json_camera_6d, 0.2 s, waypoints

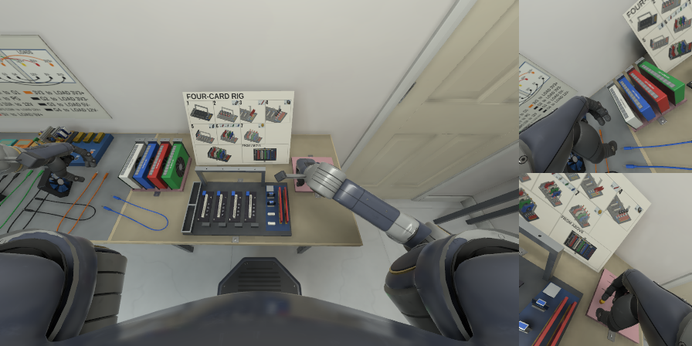R 143 25 638, -1 51 86, 5 -86 51, 6, tips 15 32 124, 16 63 125, 6 43 72, -10 41 64, -22 41 58. L -531 -6 525, 0 54 84, 0 84 -54, 37, tips 15 -21 124, 24 -73 125, 7 -73 125, -10 -40 66, -22 -39 60. Base. Head 0 57. Camera 647, 0 -54 -84
{"right": {"position": [0.143, 0.025, 0.638], "rotation": [-0.999, -0.044, 0.018, 0.047, -0.857, 0.513], "gripper": 0.006, "thumb": [0.015, 0.032, 0.124], "index": [0.016, 0.063, 0.125], "middle": [0.006, 0.043, 0.072], "ring": [-0.010, 0.041, 0.064], "little": [-0.022, 0.041, 0.058]}, "left": {"position": [-0.531, -0.006, 0.525], "rotation": [1.000, -0.001, 0.005, 0.003, 0.840, -0.542], "gripper": 0.037, "thumb": [0.015, -0.021, 0.124], "index": [0.024, -0.073, 0.125], "middle": [0.007, -0.073, 0.125], "ring": [-0.010, -0.040, 0.066], "little": [-0.022, -0.039, 0.060]}, "base": [0.000, 0.000, 0.000], "head": [-0.001, 0.999]}

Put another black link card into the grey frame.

{"right": {"position": [0.187, -0.002, 0.652], "rotation": [-1.000, -0.029, 0.010, 0.030, -0.853, 0.522], "gripper": 0.006, "thumb": [0.016, 0.031, 0.124], "index": [0.015, 0.063, 0.125], "middle": [0.006, 0.044, 0.073], "ring": [-0.010, 0.041, 0.065], "little": [-0.022, 0.040, 0.059]}, "left": {"position": [-0.531, -0.006, 0.525], "rotation": [1.000, -0.001, 0.005, 0.004, 0.840, -0.542], "gripper": 0.037, "thumb": [0.015, -0.021, 0.124], "index": [0.024, -0.073, 0.125], "middle": [0.007, -0.073, 0.125], "ring": [-0.010, -0.040, 0.066], "little": [-0.021, -0.039, 0.060]}, "base": [0.000, 0.000, 0.000], "head": [-0.003, 0.998]}
